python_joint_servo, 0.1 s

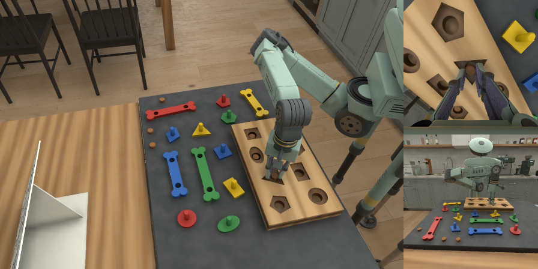R joints 26 110 -66 128 -59 95 27, 462 233 57, 0 0 -100, 99 -17 0, 21. Torso joints 455. Base. Camera 555 788 822, 15 -64 -75, -98 -22 -1
arm.servo_j([0.455, 1.925, -1.151, 2.226, -1.037, 1.661, 0.472])
arm.gripper.move(0.021)
torso.move(0.455)
base.move(0.000, 0.000, 0.000)

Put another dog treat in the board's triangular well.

arm.gripper.move(0.036)
